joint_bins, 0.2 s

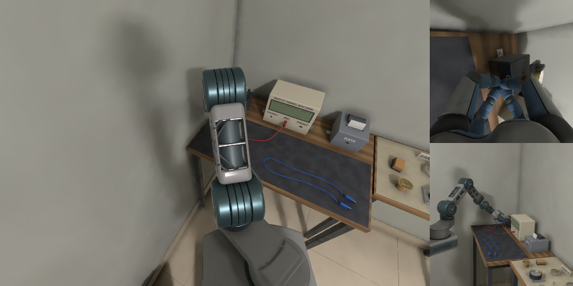R joints -39 31 41 103 26 -8 81, 760 31 860, 68 -35 -64, -2 -88 47, 3, tips 0 -15 155, 9 0 152, 0 7 152, -15 0 155. Torso joints 548. Base. Camera 15 161 1513, 61 -2 -79, -3 -100 0

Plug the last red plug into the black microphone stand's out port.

127 128 127 129 128 127 129 0 128 121 135 136 128 139 128 136 139 120 128 140 128 128 128 128
